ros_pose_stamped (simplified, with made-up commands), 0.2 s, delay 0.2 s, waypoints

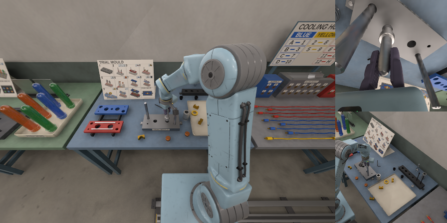R 473 194 122, 1 0 -100, -71 70 0, 18. Base. Head 0 47. Camera 20 185 617, 68 0 -73, 0 -100 0
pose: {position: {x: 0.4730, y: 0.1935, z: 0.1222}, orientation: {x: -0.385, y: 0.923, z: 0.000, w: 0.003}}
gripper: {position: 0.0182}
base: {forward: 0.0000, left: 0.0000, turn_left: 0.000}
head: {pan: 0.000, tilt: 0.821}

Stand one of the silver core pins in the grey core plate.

pose: {position: {x: 0.4738, y: 0.1942, z: 0.1076}, orientation: {x: -0.391, y: 0.921, z: 0.000, w: 0.004}}
gripper: {position: 0.0002}
base: {forward: 0.0000, left: -0.0001, turn_left: 0.000}
head: {pan: -0.002, tilt: 0.821}
